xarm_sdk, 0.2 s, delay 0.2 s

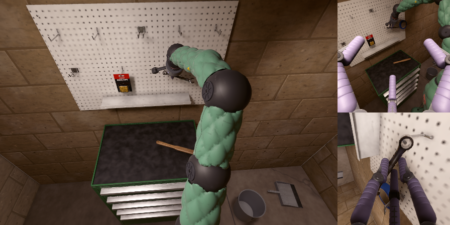R 511 -664 1469, 43 -45 -78, 89 5 46, 20. L 321 80 1719, 18 -98 -7, -92 -19 34, 102. Camera 26 -63 1986, 45 -53 -72, -76 -65 0
right.set_servo_cartesian([510.5, -664.1, 1469.2, 149.6, 25.0, 79.0])
right.set_gripper_position(168)
left.set_servo_cartesian([321.4, 79.9, 1719.1, 101.8, -69.8, -0.9])
left.set_gripper_position(850)

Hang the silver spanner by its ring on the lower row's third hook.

right.set_servo_cartesian([513.0, -658.5, 1441.6, 134.3, 17.8, 60.3])
right.set_gripper_position(0)
left.set_servo_cartesian([321.1, 80.0, 1719.1, 101.7, -69.8, -0.8])
